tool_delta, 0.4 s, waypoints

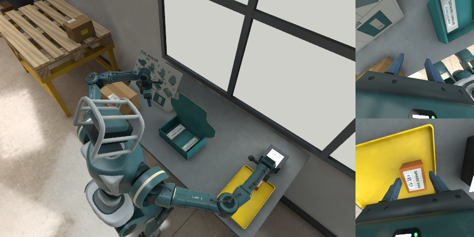R 423 1188 488, 1 100 1, 70 -1 71, 72. L -179 1045 950, 5 100 -7, 6 -7 -100, 55. Base. Camera 1234, 0 79 61, 100 1 0

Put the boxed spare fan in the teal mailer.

R500499507500500500480 L500500500501501499500 B500500500
